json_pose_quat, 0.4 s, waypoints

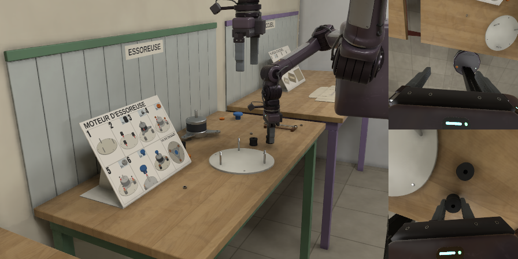R 424 -288 36, 0 0 -100, 46 -89 0, 34. L 343 293 452, 0 0 -100, 0 -100 0, 110. Base. Camera 5 1335 619, 41 -86 -31, -90 -43 -3
{"right": {"position": [0.424, -0.288, 0.036], "rotation": [0.002, 0.971, 0.239, 0.001], "gripper": 0.034}, "left": {"position": [0.343, 0.293, 0.452], "rotation": [0.001, -1.000, 0.000, 0.001], "gripper": 0.110}, "base": [0.000, 0.000, 0.000]}

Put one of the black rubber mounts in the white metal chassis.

{"right": {"position": [0.403, -0.157, 0.098], "rotation": [-0.001, 0.949, 0.316, 0.000], "gripper": 0.030}, "left": {"position": [0.343, 0.295, 0.452]}}
